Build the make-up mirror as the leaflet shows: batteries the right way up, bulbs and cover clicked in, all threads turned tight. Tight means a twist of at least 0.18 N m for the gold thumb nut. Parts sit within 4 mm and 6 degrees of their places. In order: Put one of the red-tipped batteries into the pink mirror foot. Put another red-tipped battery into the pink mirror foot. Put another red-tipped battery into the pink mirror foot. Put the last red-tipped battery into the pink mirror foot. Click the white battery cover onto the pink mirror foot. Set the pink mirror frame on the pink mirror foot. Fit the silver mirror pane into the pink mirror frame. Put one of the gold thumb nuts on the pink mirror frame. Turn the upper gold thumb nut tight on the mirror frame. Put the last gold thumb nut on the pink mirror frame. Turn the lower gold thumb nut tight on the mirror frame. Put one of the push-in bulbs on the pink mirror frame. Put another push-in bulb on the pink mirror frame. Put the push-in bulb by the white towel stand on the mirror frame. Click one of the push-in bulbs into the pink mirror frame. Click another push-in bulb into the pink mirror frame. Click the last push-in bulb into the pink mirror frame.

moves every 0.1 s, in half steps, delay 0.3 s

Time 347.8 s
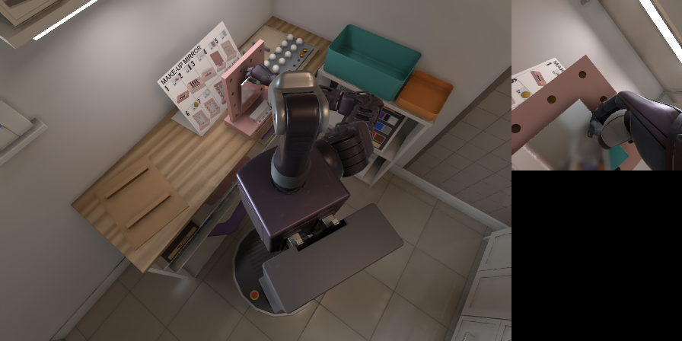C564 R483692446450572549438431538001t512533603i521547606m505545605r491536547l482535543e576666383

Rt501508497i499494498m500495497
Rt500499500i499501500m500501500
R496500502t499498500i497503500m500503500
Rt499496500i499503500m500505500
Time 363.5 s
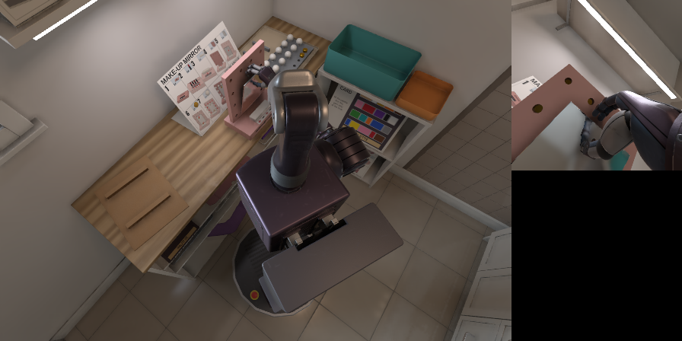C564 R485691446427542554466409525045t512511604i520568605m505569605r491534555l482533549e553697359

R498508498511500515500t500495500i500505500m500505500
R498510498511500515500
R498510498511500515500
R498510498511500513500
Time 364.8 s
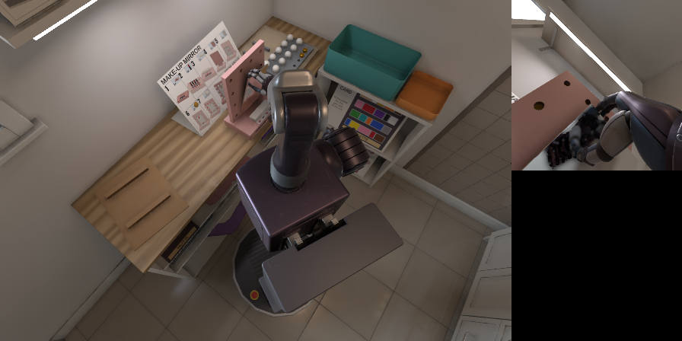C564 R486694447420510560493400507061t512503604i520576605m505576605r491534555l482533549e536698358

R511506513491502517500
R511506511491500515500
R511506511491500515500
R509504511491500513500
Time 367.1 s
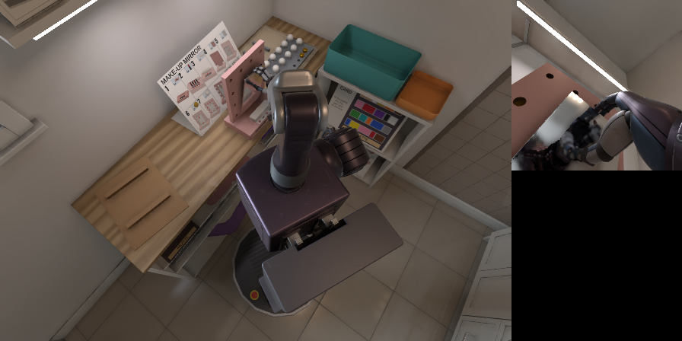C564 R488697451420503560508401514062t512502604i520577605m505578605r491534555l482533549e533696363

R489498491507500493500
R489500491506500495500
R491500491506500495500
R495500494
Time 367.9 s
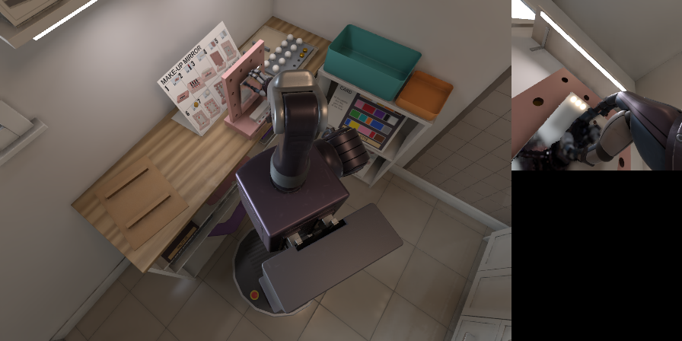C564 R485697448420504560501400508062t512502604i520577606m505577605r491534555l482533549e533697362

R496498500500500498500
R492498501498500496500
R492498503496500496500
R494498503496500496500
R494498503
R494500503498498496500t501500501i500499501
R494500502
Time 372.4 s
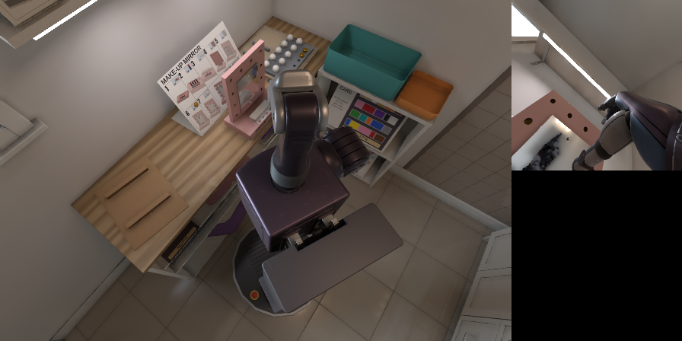C564 R503695434420498560501400498059t513490603i513587605m505537566r492534555l482533550e549702348

Rt500503501i500497501
R498496498t500512501i500488500
R498494498i500488500
R498494500t500512500i500491499
Rt500511500i500491500
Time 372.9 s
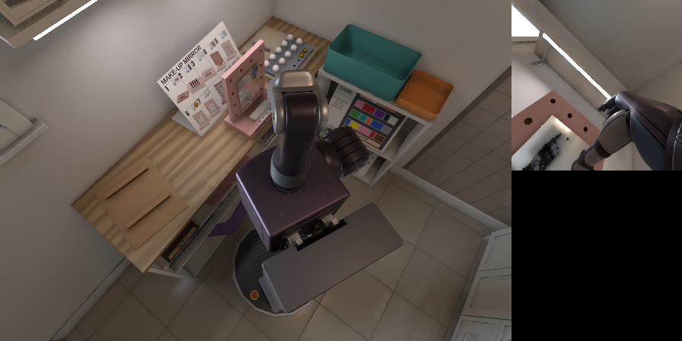C564 R503695434420498560501400498052t513494604i513581606m505536562r492534555l482533550e549702348

Rt500511500i500494500
Rt500505500i500495500
Rt500503500
Rt500501500i500497500
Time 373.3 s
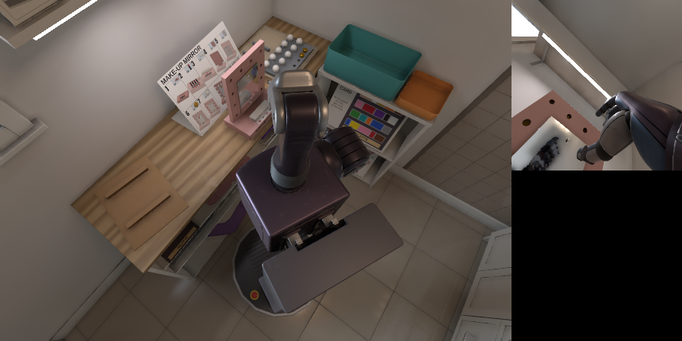C564 R503694435420498560501400498033t513507605i513569605m505536562r492534555l482533550e549702348

Rt500512498i501487498m500500499r500500499l500500499
R498500498t500503500i500497500m501500500r500499500l501500500
Rt500499500i500503500r500500501
Ri499507501m500500501r500500501l500500501
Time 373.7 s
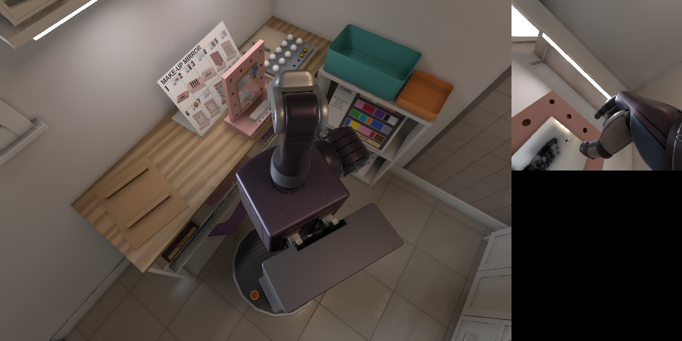C564 R503694435420498560501400498026t513512605i513565605m505536562r492534555l482533550e549702348

hold
hold
B500499501
B501494504
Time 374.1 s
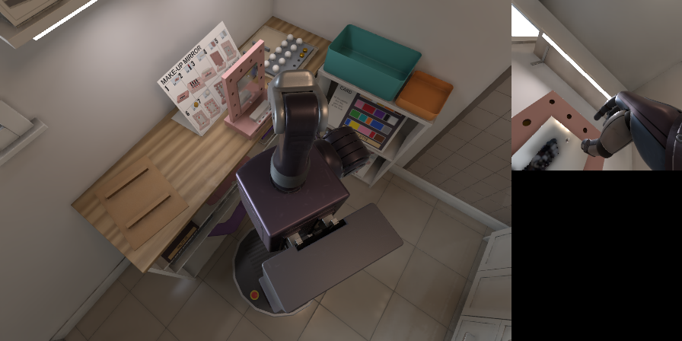C564 R503694435420498560501400498025t513513604i513566605m505536563r492534556l482533550e549702348

R500500500 B503486509
B505477515
B506469520
B507462524
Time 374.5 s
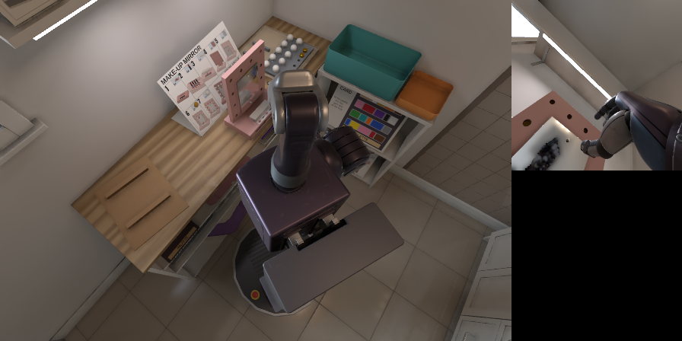C564 R502694436419498559501400498025t513513604i513566605m505536563r492534556l482533550e551702351

B509455529
B511449533
B512446535
B513442538
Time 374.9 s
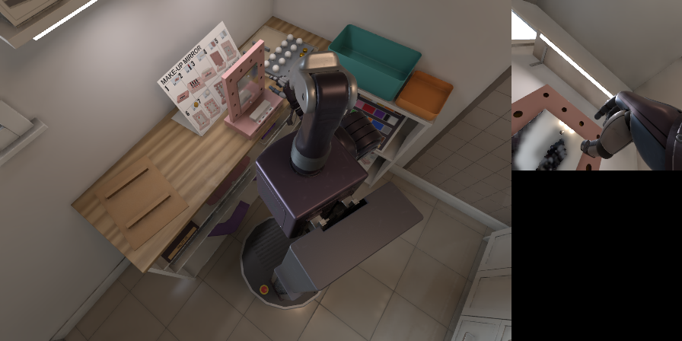C564 R505694445415498553501400498025t513513604i513566605m505536563r492534556l482533550e559702364

B513439539
B513438540
B514439540
B513441538
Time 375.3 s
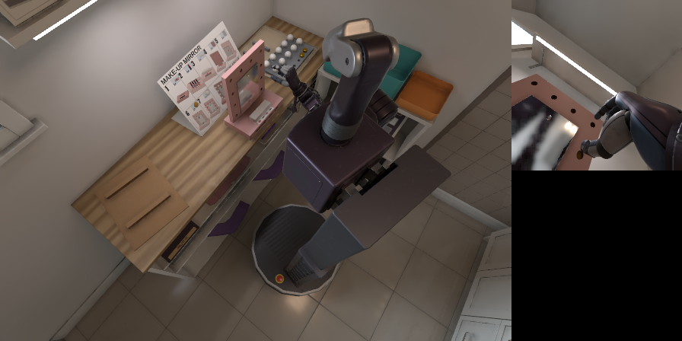C564 R507694460410498543501400499025t513513604i513566605m505536563r492534556l482533550e570702385

B512443537
B512446535
B511451532
B509456528
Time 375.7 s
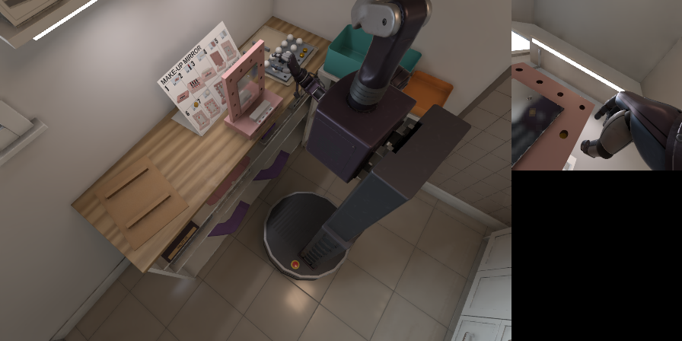C564 R507694476405498532501400499025t513513604i513566605m505536563r492534556l482533550e579702409

B507464523
B506470519
B504479514
B502487509
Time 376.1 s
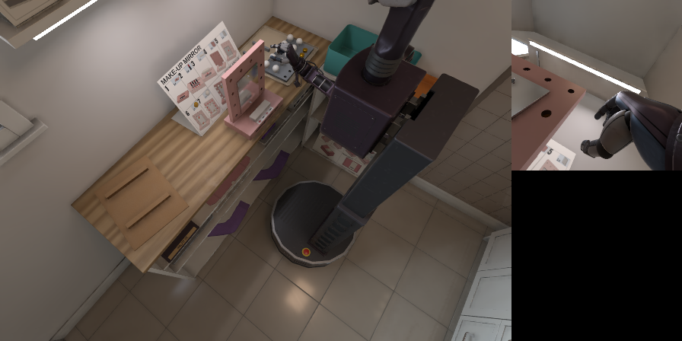C564 R507695488403498524502400499025t513513604i513566605m505536563r492534556l482533550e583702427

hold
hold
hold
hold
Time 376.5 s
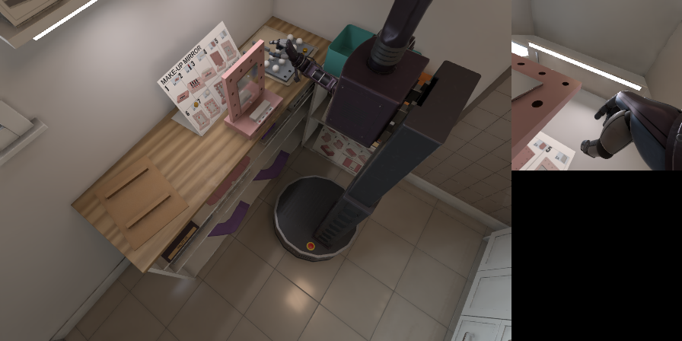C564 R506695492402498521502400499025t513513604i513566605m505536563r492534556l482533550e584702433

hold
hold
hold
hold
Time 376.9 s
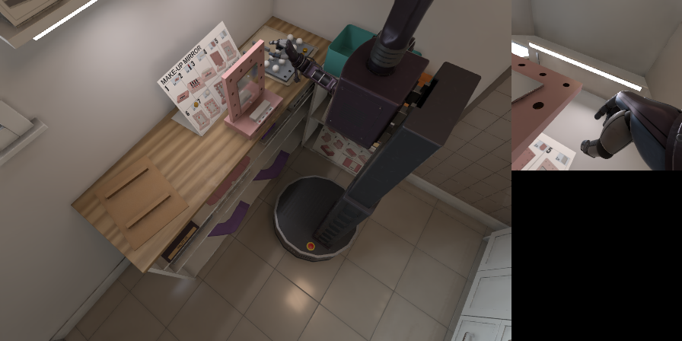C564 R506694491402498521502400499025t513513604i513566605m505536563r492534556l482533550e584702433

R511506509491506491500
R522516522483512483500
R528520526480516476500
R530520529476518474500
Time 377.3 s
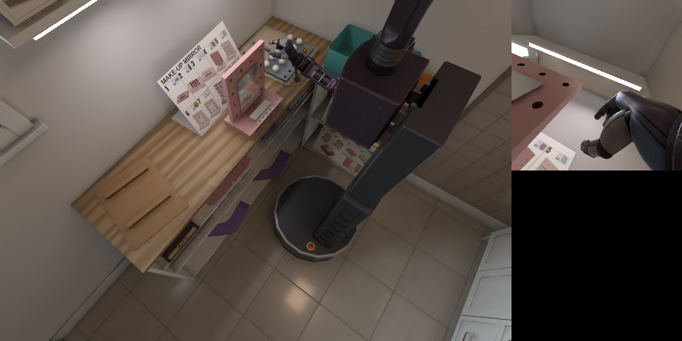C564 R507695492403501523499400502025t513513604i513566605m505536563r492534556l482533550e586702432

R530520529476520474500
R528520530476520476500
R528522530476518476500
R527522532476518474500
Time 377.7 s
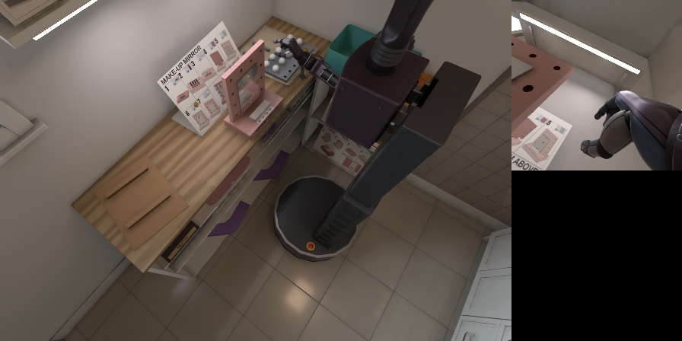C564 R513700499408523533483403519025t513513604i513566605m505536563r492534556l482533550e596702430

R528522530476518474500
R528520530476518474500
R527520532476518474500
R527522532478518476500
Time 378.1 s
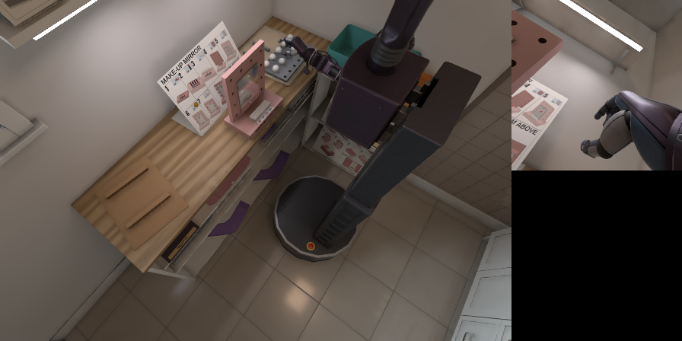C564 R520706506419545538470413539025t513513604i513566605m505536563r492534556l482533550e605699432

R527522532478518476500
R525520532476518474500
R525520532476518474500
R525522534476518474500
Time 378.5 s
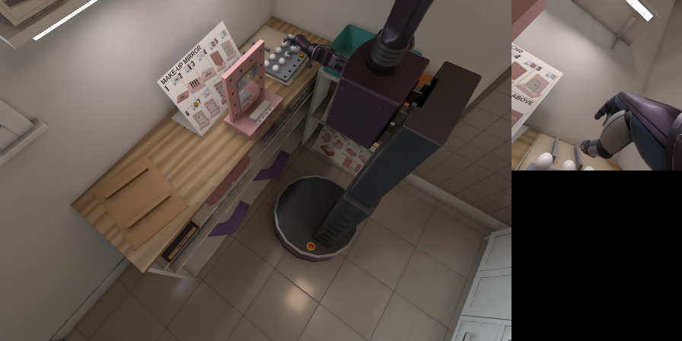C564 R526711513434565538462428557025t513513604i513566605m505536563r492534556l482533550e615692442

R525522534476518474500
R527522534476518474500
R527522532476516474500
R525522532476516474500
